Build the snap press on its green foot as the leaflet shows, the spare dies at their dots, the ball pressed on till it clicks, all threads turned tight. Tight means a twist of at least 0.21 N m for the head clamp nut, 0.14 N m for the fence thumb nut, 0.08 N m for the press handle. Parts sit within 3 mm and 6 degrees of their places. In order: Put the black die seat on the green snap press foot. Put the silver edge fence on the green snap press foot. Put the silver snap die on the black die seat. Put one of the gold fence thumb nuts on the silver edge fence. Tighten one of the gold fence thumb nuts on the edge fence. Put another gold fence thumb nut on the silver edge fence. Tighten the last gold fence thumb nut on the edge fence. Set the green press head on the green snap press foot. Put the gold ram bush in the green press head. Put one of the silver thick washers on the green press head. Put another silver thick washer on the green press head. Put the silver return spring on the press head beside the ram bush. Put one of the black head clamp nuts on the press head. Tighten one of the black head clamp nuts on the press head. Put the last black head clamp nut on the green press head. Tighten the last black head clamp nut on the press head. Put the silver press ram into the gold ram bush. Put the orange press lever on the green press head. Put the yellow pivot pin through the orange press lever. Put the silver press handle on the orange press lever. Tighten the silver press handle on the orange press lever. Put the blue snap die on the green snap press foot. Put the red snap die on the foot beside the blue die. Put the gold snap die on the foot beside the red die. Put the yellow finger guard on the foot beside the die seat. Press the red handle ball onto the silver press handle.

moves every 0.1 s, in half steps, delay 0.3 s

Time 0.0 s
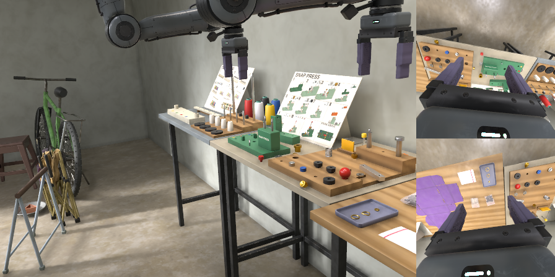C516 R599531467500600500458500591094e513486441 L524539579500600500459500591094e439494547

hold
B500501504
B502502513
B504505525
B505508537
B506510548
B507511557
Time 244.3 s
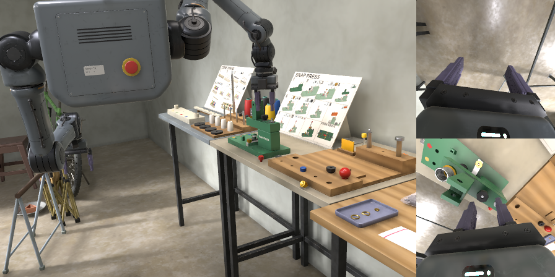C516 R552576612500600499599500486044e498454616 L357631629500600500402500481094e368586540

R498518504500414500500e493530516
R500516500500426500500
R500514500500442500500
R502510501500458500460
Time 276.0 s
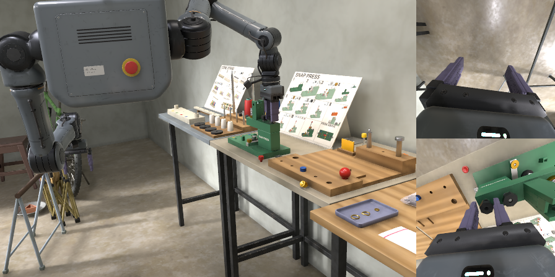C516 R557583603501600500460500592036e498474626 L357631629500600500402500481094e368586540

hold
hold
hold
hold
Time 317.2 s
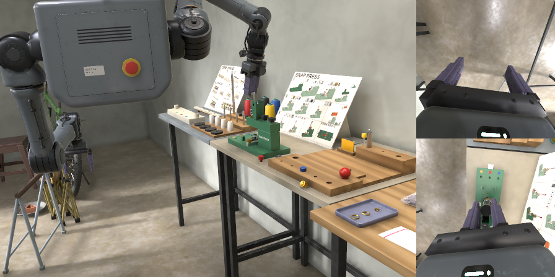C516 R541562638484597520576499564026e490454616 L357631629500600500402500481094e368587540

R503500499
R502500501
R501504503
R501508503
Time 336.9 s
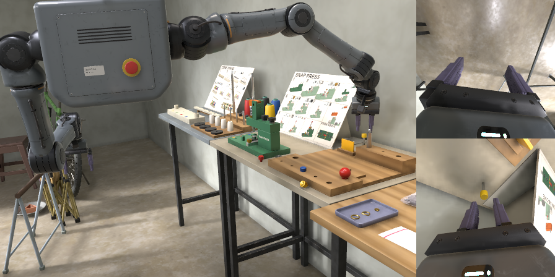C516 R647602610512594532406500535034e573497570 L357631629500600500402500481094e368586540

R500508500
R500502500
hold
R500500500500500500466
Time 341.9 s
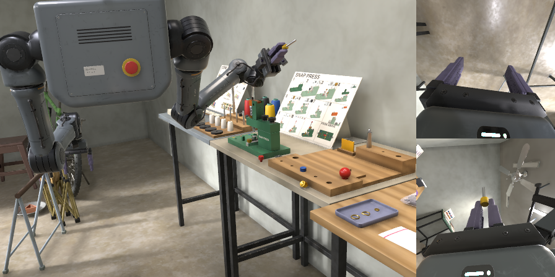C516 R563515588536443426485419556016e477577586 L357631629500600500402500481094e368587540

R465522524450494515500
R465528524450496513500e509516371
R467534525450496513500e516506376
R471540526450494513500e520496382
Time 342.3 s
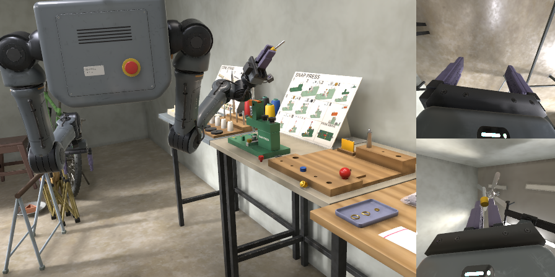C516 R555518593549425455490444582016e477586556 L357631629500600500402500481094e368586540

R470544528450494513500e533488390
R467550531449494512500e531484400
R468554532450494513500e515478412
R468558532450494513500
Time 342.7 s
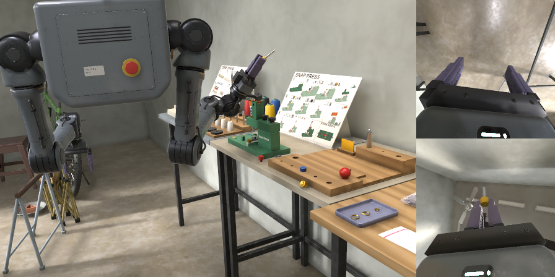C516 R547526599558420488491479597016e482586530 L357631629500600500402500481094e368586540

R466562533450494513500
R465566535451494516500e514478445
R468568534451494516500e530482457
R468570532452494514500e526484466
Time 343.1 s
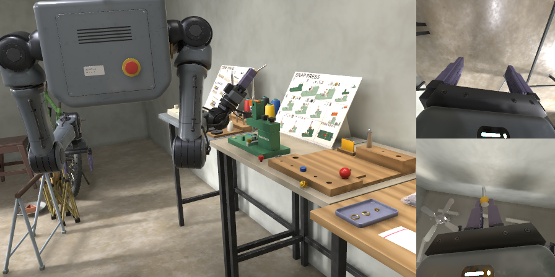C516 R540539606566428521487517598016e484581512 L357631629500600500402500481094e368586540

R469570530454494515500
R471564526459494513500
R474556524465496511500
R482548521472498509500
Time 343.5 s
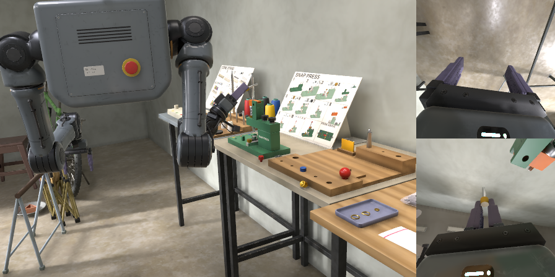C516 R532555613572449547479549584016e488577504 L357631629500600500402500481094e368586540

R489540519476498509500
R499528517482498507500
R510516513489498504500
R511508509495498502500
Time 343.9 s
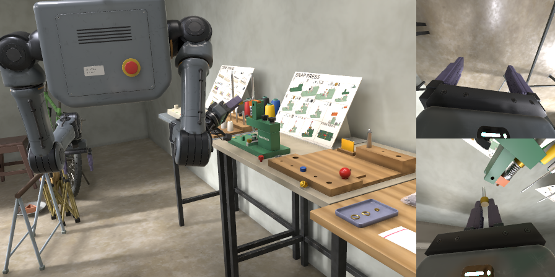C516 R527567618574469560472567569016e486576503 L357631629500600500402500481094e368586540

R507502505
hold
hold
hold
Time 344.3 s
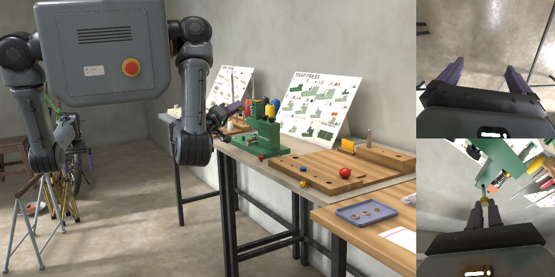C516 R529570621574476563469571563016e488576503 L357631629500600500402500481094e368586540

R502500501
hold
hold
hold
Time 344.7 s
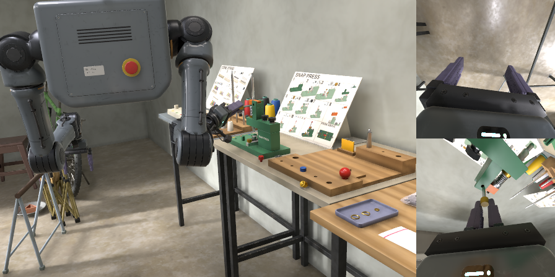C516 R529570621574476563469571563016e488576503 L357631629500600500402500481094e368586540

R502500501
R505498502
R507498503501502498500
R505498502
R504500502
R504500500
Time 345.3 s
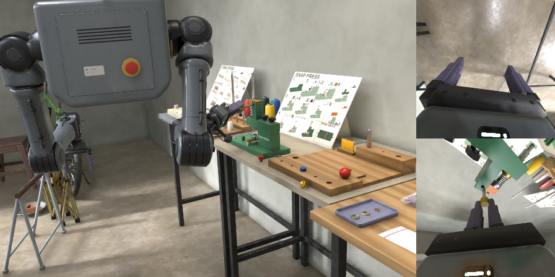C516 R529570621574476563469571563016e488577503 L357631629500600500402500481094e368586540

R504500502
R504500502
hold
R504500502
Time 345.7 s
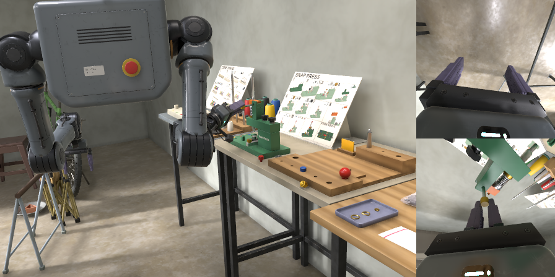C516 R531570621574475562471571564016e488577504 L357631629500600500402500481094e368586540

hold
R504500502
R504500502
R504500502
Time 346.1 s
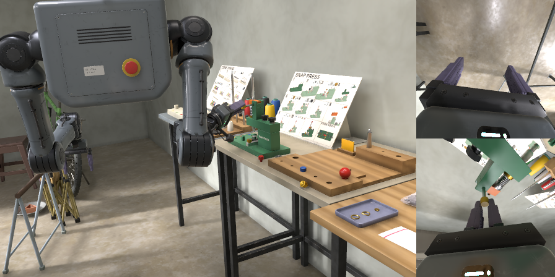C516 R531570622574475562471571564016e489577505 L357631629500600500402500481094e368586540

R505500502
R509500504
R511500505
R511500505
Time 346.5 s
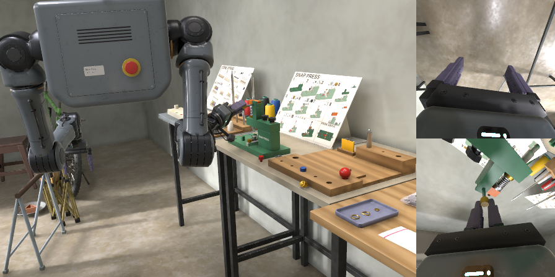C516 R532570622574475562471571564016e489577505 L357631629500600500402500481094e368586540

R511500505
R509500504
R509500504
R511500505
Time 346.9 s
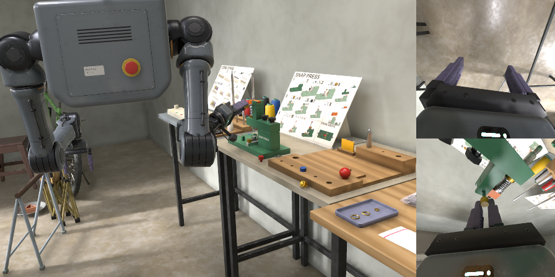C516 R534570623574475562471571564016e491578506 L357631629500600500402500481094e368586540

R511500505
R509500504
R509500504
R511500505
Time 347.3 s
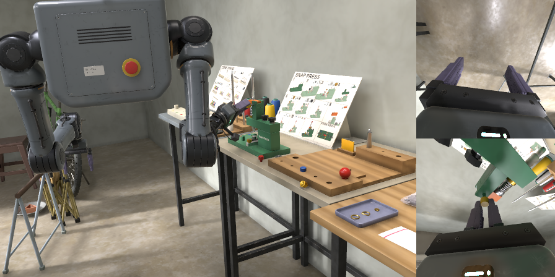C516 R537570624574475562471571564016e492579507 L357631629500600500402500481094e368587540

R511500505
R511500505
R511500505
R511500505
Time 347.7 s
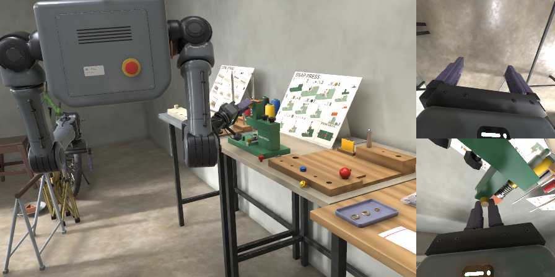C516 R539570625574475562471571564016e493579508 L357631629500600500402500481094e368586540

hold
R502500501
hold
hold
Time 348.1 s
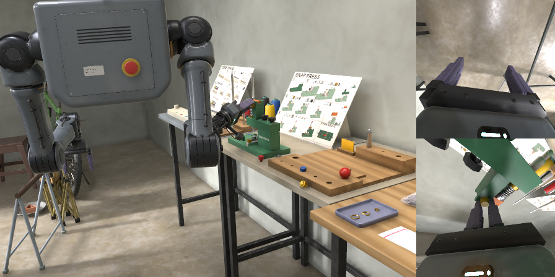C516 R540570626574475562471571564016e494579508 L356631629500600500402500481094e368586540

hold
hold
hold
R502500501500500500511
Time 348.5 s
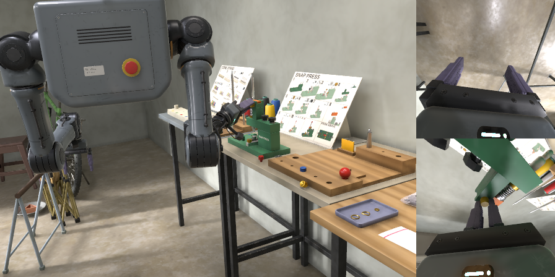C516 R540570626574475562471571564016e493579508 L357631629500600500402500481094e368586540

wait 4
R500500500
R491500496
R479500488
R472500485
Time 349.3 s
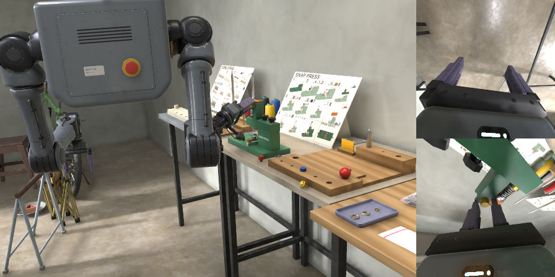C516 R540570626574475562471571564027e494579508 L357631629500600500402500481094e368587540

R469502486
R478500490
R491498496
hold
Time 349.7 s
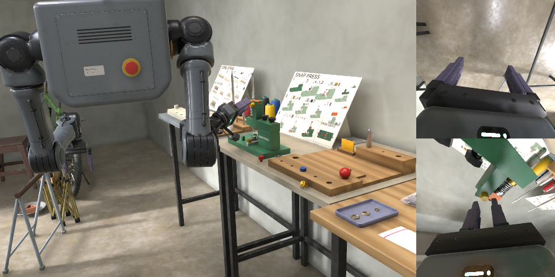C516 R535570623574475562471571564027e490578506 L357631629500600500402500481094e368586540

hold
R500496500 L500496500
R500484500e500482500 L500482500e500482500
R500466500e500464500 L500466500e500464500
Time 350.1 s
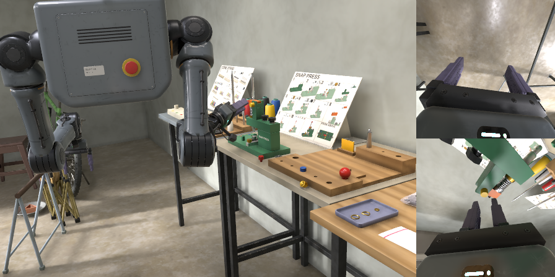C516 R534570623574475562471571564027e490578505 L357631629500600500402500481094e368586540

R500456500e500456500 L499456502e500456500
R500452500e500458500 L500452500e500458500
R500452500e500460500 L500452500e500460500
R500462500e500462500 L500462500e500460500
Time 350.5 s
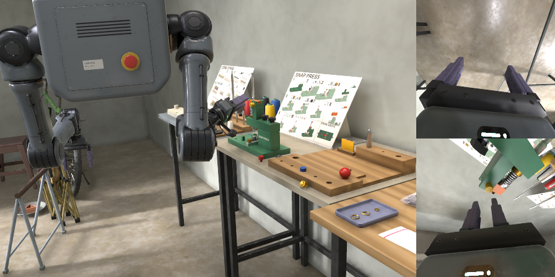C516 R534563623574475562471571564027e490571505 L357624629500600500402500481094e368580540

R500476500e499464502 L500476500e501464498
hold
hold
hold
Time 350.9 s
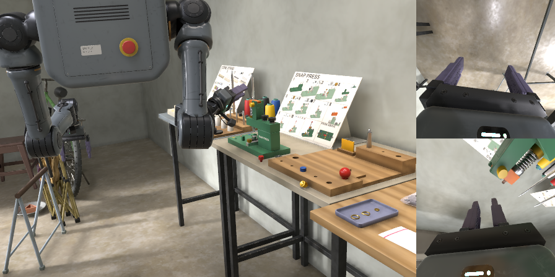C516 R534554623574475562471571564027e490562505 L357616629500600500402500481094e368571540

hold
hold
R517494501503506503505
R541486501505512504500
R568476500509520504500
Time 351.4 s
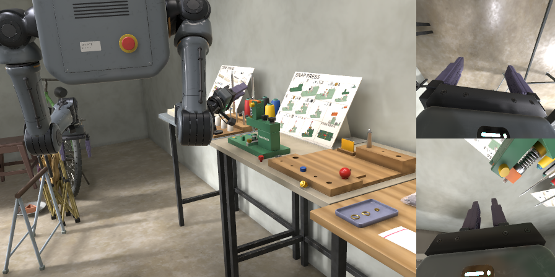C516 R534554623574475562471571564027e490562505 L357616629500600500402500481094e368571540

R591472497512530508500
R605470494515536511500
R609472491516540514500
R607480486517542516500
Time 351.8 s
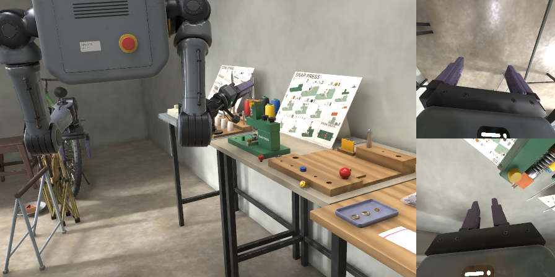C516 R545550622582474551477567571032e488567514 L357616629500600500402500481094e368571540

R604486483519542517500
R597492479518542519500e493510624
R590500474519542522500e486500630
R582508473520540524500e489490629
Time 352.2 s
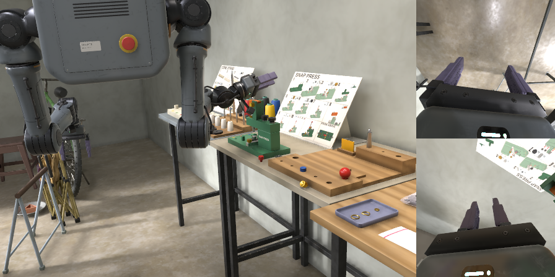C516 R569545620596479521494555583032e487572538 L357616629500600500402500481094e368571540

R578512471520540524500e490478631
R576516466521538527500e489464633
R571520464523536528500e496452632
R566526464523534528500e516446623
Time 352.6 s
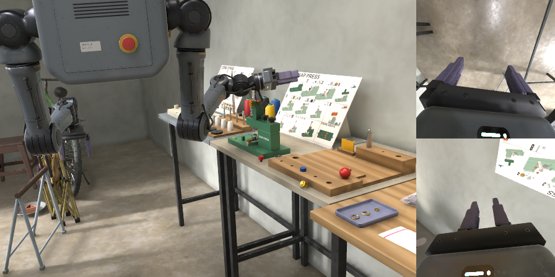C516 R589545614599494488513543590032e485570566 L357616629500600500402500481094e368571540

R567528462525534528500e535440614
R564532460526532529500e548434604
R560536459528530530500e561432589
R556538457530528531500e568424578
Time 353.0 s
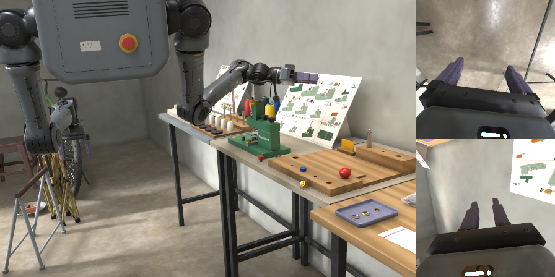C516 R605550606591519463531531590032e488559593 L357616629500600500402500481094e368571540

R554540456532528532500e575416568
R549542458533526530500e581410560
R545542459533524530500e589414542
R538544458533522530500e598418521
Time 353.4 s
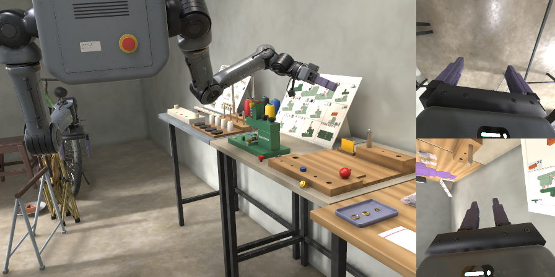C516 R618559597573547451546520587032e503542611 L357616629500600500402500481094e368571540

R536544454535522531500e599412509
R530544457535522529500e604418492
R527542459535520529500e608422474
R522540460537518530500e607414460
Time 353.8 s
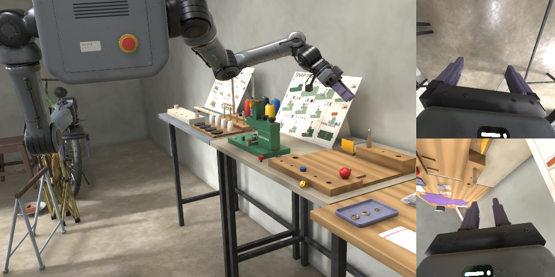C516 R628569587549574454558511581032e524523617 L357616629500600500402500481094e368571540

R516538459537518530500e607414442
R511534461535518529500e601418425
R506530466533514525500e590430415
R503524473527510518500e569452423
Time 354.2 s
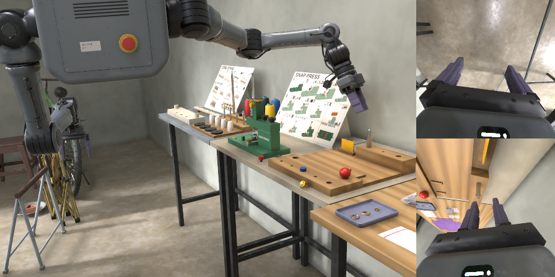C516 R634578578524593472569504573032e548505608 L357616629500600500402500481094e368571540

R500514480520508513500e550468437
R499510487517506512500e534478443
R500506489511504509500e525486454
R500504491507504505500
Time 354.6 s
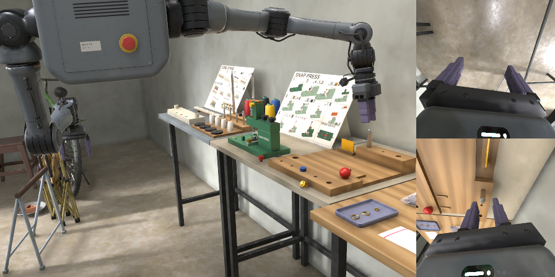C516 R635584571505600492575501566032e564493591 L357616629500600500402500481094e368571540

hold
hold
R500500500
hold
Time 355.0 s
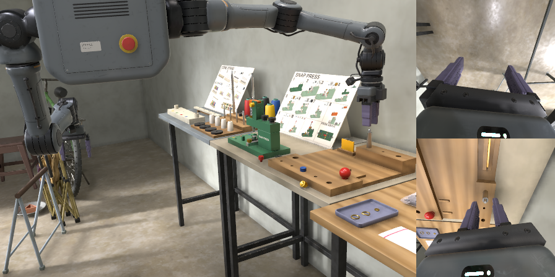C516 R635585569500600500577500564032e568491584 L357616629500600500402500481094e368571540

hold
hold
R500512500
R501524498
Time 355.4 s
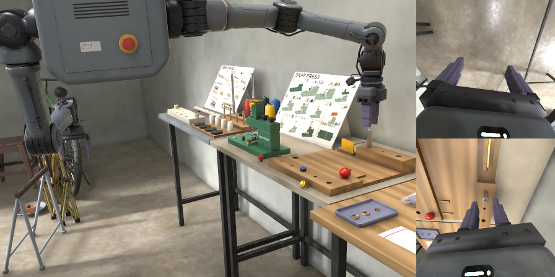C516 R635586569500600500577500563032e568491584 L357616629500600500402500481094e368571540

R502536496
R500544500
R500540500
R500532500
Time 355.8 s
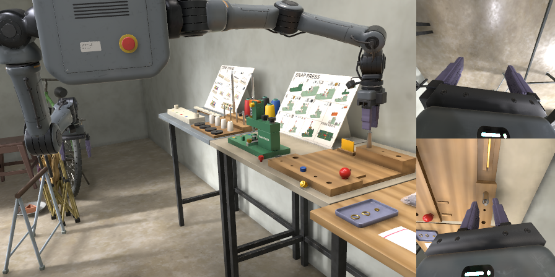C516 R635591569500600500577500563032e569493583 L357616629500600500402500481094e368571540

R500524500
R502516501
R500508500
hold
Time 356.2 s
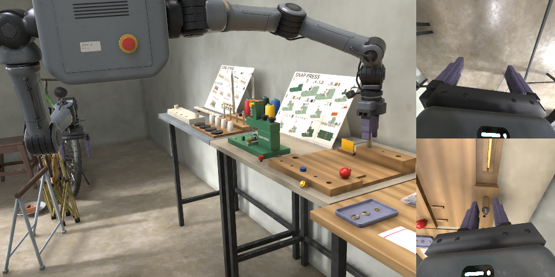C516 R635598569500600500577500564032e570495580 L357616629500600500402500481094e368571540

hold
R500500500502500501468
hold
hold
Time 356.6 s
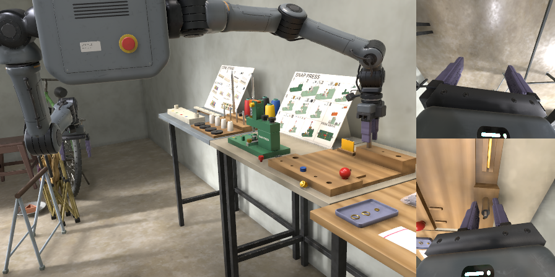C516 R635599569500600500577500563032e570496580 L357616629500600500402500481094e368571540

hold
hold
hold
hold
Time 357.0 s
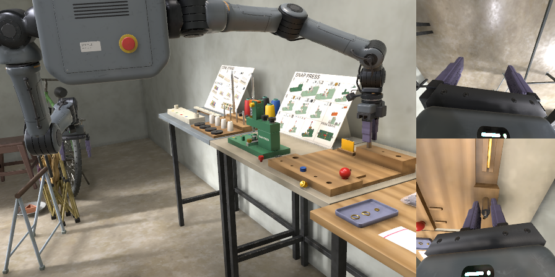C516 R635599569499600501577500563015e570495579 L357616629500600500402500481094e368571540

hold
R500484500
R500470500
R502462501
R502458501
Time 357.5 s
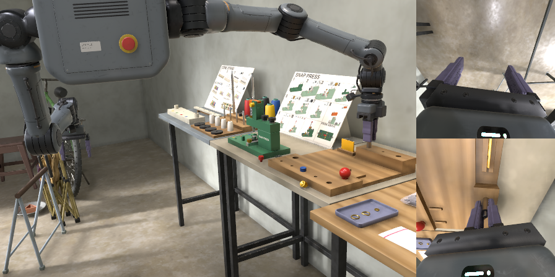C516 R635598569500600501577500564015e570495580 L357616629500600500402500481094e368571540

R500458500
R497460503
R488464512498496499500e484484532
R473466525496492498500e470472552
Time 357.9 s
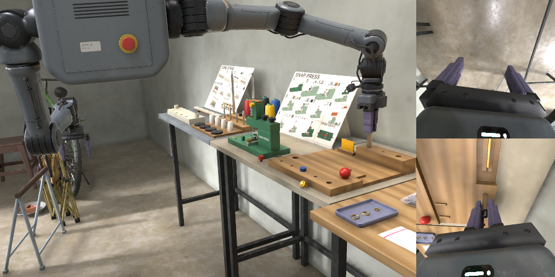C516 R635589569499600501577500563015e568492583 L357616629500600500402500481094e368571540

R451466546496490498500e455460572 Le500500500
R436466561496486498500e437452588
R423466569496482498500e426458588
R418464571496482498500e413468588
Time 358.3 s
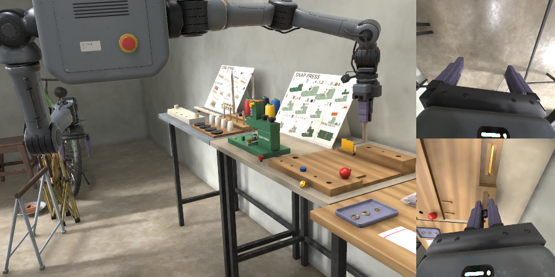C516 R629581575501600499574500567015e562486594 L357616629500600500402500481094e368571540

R416466572496482498500e408474579
R414466571498480499500e404474569
R413464568498478499500e407456553
R413460568498478499500e404452543
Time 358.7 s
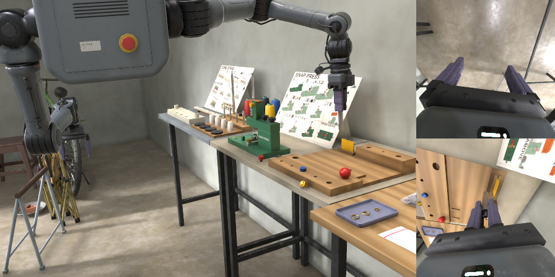C516 R611573590503600497564500577015e543478614 L357616629500600500402500481094e368571540

R413456568499480502500
R412456566499478502500
R411456563499476502500
R411454561499476502500e405456508
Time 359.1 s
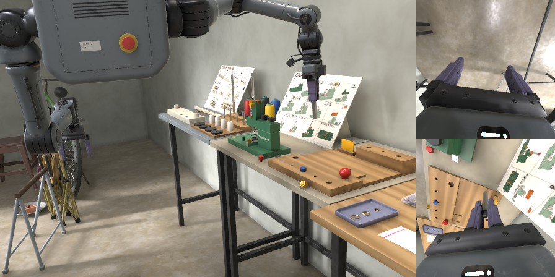C516 R591564606505600497550500586015e521469624 L357616629500600500402500481094e368571540

R412452560501478503500e408438494
R410452559501476503500e408450490
R407454557501474503500e406468489
R404458554500474504500e415460480
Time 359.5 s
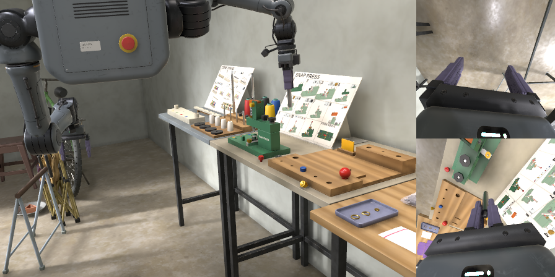C516 R571554620504600498534500594015e499460626 L357616629500600500402500481094e368571540

R413468544500478504500e433452473
R423480536500482504500e447468476
R446496524500486504500
R468510512500492504500
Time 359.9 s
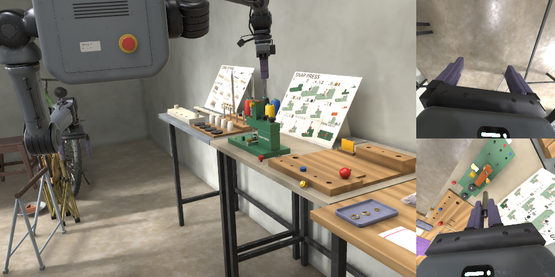C516 R551545631502600499515501599015e480451622 L357616629500600500402500481094e368571540

R487512505501496503500
R499506502
R500502500
R500502500
